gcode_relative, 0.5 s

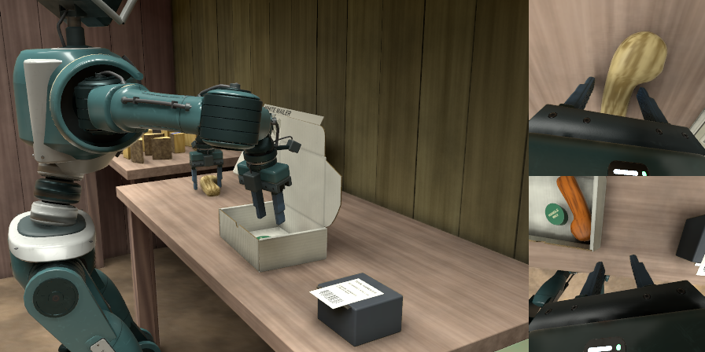R 380 -220 161, 19 9 -98, 41 -91 -1, 46. L 468 567 24, 1 0 -100, 100 -8 1, 76. Base. Camera -62 -1282 543, 36 90 -25, 93 -38 -1

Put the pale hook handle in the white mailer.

T2 G91 G1 X-0.2 Y0.9 Z-1.5 A0.0 B0.0 C0.0 S35.5
